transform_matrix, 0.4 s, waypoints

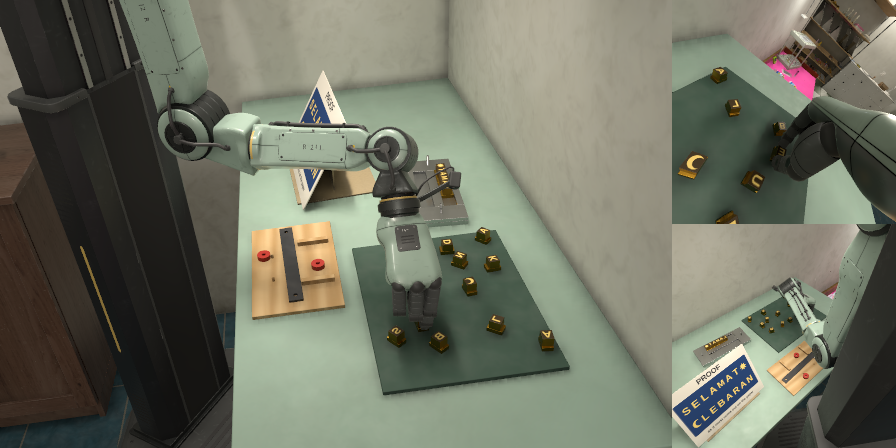R 527 -16 36, 0 0 -100, 57 -83 0, 4, tips 20 39 148, 22 72 150, 8 52 86, -14 49 76. Base. Camera 847 -740 757, -45 70 -56, 87 49 -8
matrix: 0.825 0.565 -0.001 0.527 0.565 -0.825 0.002 -0.016 0.000 -0.002 -1.000 0.036; gripper: 0.004; thumb: 0.020 0.039 0.148; index: 0.022 0.072 0.150; middle: 0.008 0.052 0.086; ring: -0.014 0.049 0.076
base: 0.000 0.000 0.000

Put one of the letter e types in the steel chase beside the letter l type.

matrix: 0.818 0.576 -0.001 0.526 0.576 -0.818 0.002 -0.011 0.001 -0.002 -1.000 0.059; gripper: 0.000; thumb: 0.021 0.048 0.146; index: 0.023 0.063 0.147; middle: 0.008 0.052 0.081; ring: -0.014 0.049 0.072
